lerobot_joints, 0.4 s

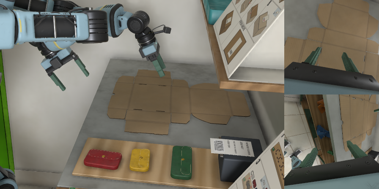R joints 104 -13 -110 105 57 -101 52, 353 74 81, 54 -20 -82, 77 -29 57, 96. L joints 87 11 -64 58 51 -67 16, 695 65 90, 43 -21 -88, -43 -90 0, 70. Torso joints 455. Base. Camera 78 -1292 694, 33 84 -43, 94 -35 4
{"right_j1.pos": 104.0, "right_j2.pos": -12.5, "right_j3.pos": -110.5, "right_j4.pos": 104.6, "right_j5.pos": 56.9, "right_j6.pos": -101.1, "right_j7.pos": 51.7, "right_grip.pos": 87, "left_j1.pos": 86.5, "left_j2.pos": 10.6, "left_j3.pos": -63.8, "left_j4.pos": 57.6, "left_j5.pos": 51.1, "left_j6.pos": -66.6, "left_j7.pos": 16.3, "left_grip.pos": 64, "t1.pos": 454.5, "forward.pos": 0.0, "left.pos": 0.0, "turn_left.pos": 0.0}

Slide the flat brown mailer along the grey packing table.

{"right_j1.pos": 104.0, "right_j2.pos": -12.5, "right_j3.pos": -110.5, "right_j4.pos": 104.6, "right_j5.pos": 56.9, "right_j6.pos": -101.2, "right_j7.pos": 51.7, "right_grip.pos": 87, "left_j1.pos": 84.4, "left_j2.pos": 5.4, "left_j3.pos": -63.7, "left_j4.pos": 45.1, "left_j5.pos": 50.6, "left_j6.pos": -58.9, "left_j7.pos": 10.7, "left_grip.pos": 64, "t1.pos": 454.5, "forward.pos": 0.1, "left.pos": -0.1, "turn_left.pos": 0.0}
